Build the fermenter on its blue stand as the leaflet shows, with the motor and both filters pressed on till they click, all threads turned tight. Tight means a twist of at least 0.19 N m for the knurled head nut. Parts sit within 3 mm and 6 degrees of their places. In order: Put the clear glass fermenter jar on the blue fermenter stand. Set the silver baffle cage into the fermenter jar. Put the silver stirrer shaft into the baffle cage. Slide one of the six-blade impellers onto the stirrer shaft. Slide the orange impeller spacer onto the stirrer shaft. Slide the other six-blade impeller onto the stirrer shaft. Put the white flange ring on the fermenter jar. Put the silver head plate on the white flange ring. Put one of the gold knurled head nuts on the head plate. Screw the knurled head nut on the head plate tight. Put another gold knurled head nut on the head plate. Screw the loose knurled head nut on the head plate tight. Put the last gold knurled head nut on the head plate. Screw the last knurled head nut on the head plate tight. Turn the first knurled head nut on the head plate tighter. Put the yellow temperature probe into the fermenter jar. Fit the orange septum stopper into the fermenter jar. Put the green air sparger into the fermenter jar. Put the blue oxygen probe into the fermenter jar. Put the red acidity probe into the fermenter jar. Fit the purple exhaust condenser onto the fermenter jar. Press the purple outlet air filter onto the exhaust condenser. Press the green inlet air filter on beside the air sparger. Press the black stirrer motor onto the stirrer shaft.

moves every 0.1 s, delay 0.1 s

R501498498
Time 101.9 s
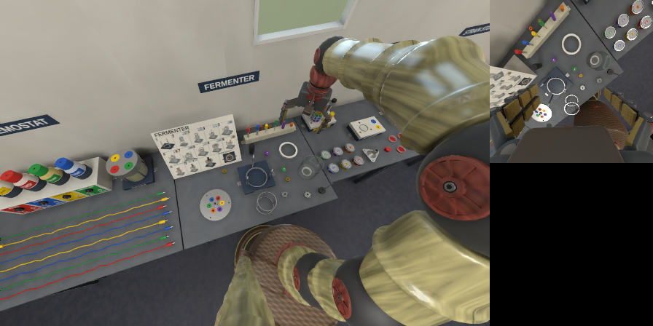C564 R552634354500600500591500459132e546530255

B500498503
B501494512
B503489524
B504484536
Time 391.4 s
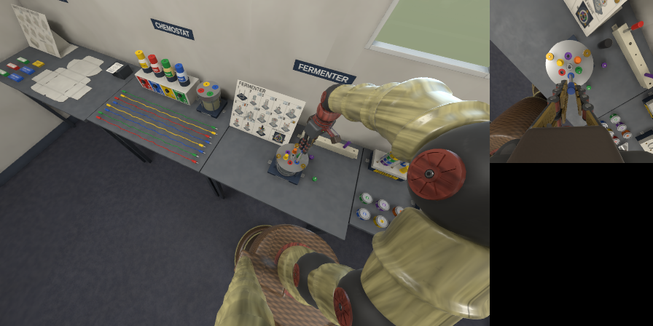C564 R565661346500600500588500548016e550535259

R501501497
R501503498
R500503498
R500504498
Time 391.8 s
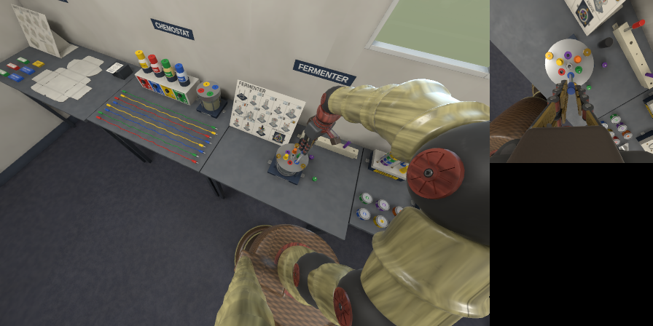C564 R566662345500600500588500548016e550536259

R500503498
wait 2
R501498499
hold
R501503499
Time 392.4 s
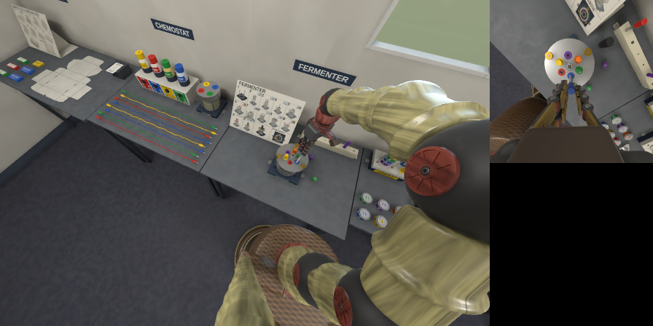C564 R565664345500600500588500548016e551536260

R500512499
R500521499500500499500
R500526499
R500529498
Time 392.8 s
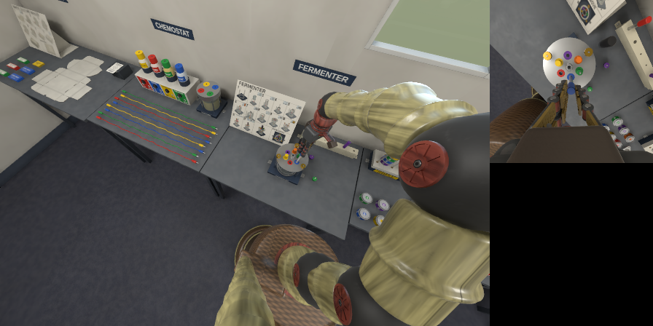C564 R565669346501600500588500548016e551538263

R500529498
R500525498
R500518498
R500512499
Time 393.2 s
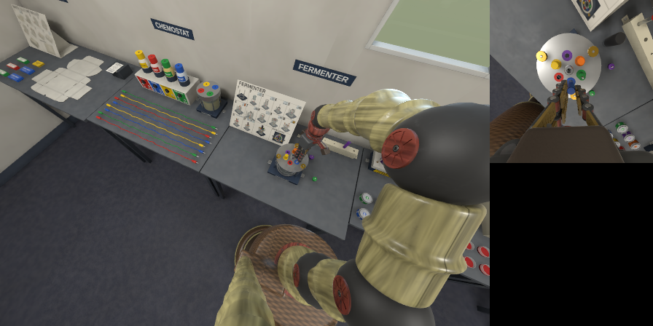C564 R565682345501600499588499548016e552542269

R500510498
R500507498
hold
R501499499
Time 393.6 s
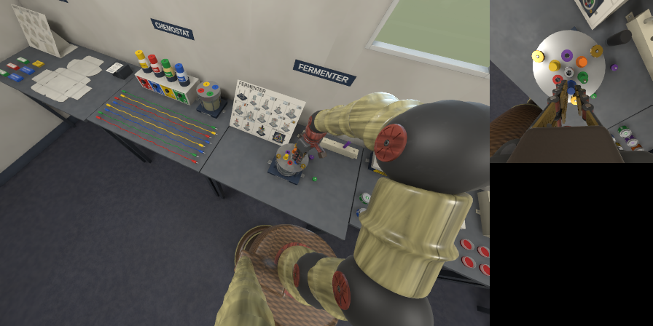C564 R565687345501600500588499548016e552544272

hold
hold
R501498499500500499510
R500498499500500499507
R500498499500500500500
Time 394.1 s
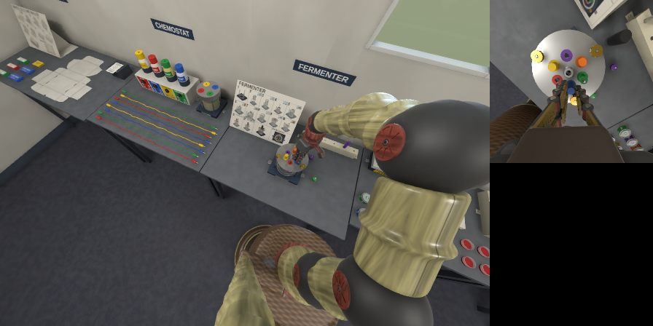C564 R565687345502600500588499548016e552544273

hold
hold
hold
R501493499
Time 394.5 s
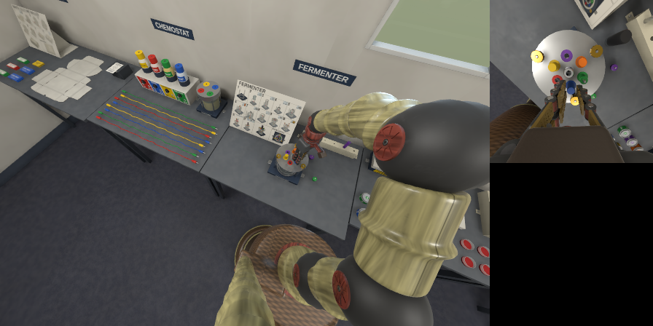C564 R565687345502600500588499548023e552544273

R501481501500500501500
R506475510501500502511
R514480527501501501500
R521489541
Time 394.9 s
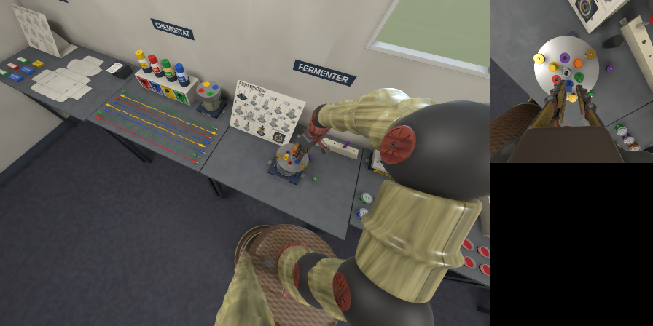C564 R567680349500600501588500548023e553542271

R524498548499502500500
R525502548500502500500
R524505546501502500500
R524505545
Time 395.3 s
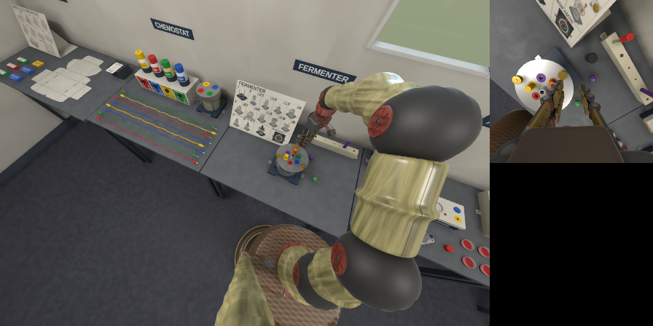C564 R577680369500600499589501546034e557549283

R524507546501502500500
R524508547
R524509547501502499500
R523509546501502499500
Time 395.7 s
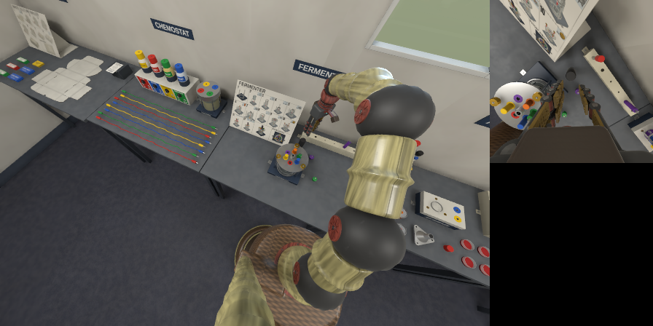C564 R587684389499600499590501544034e563561299

R522508543502502499500
R519506536
R513503524501501500500
R507500513501501500500
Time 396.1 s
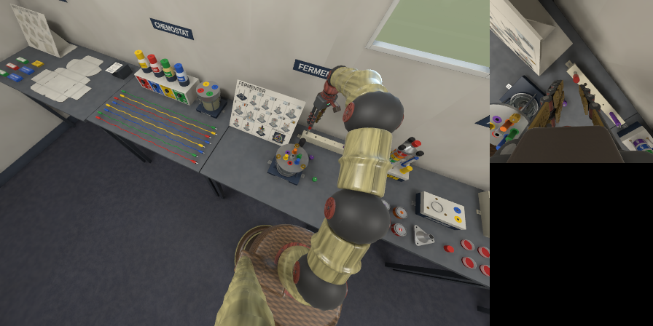C565 R596688406500600499591501542034e569575311

R503499505
hold
hold
hold
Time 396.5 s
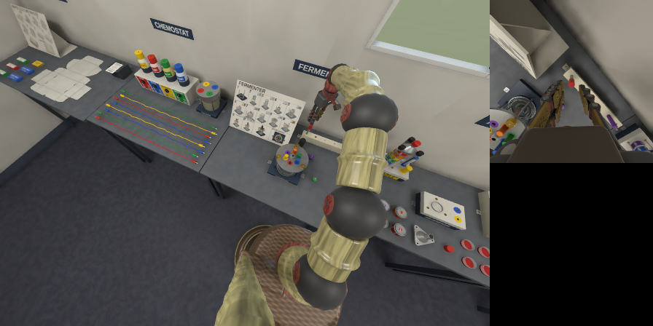C565 R597688409500600500591500541034e570579314

hold
R501507498
R502515497
R502518496
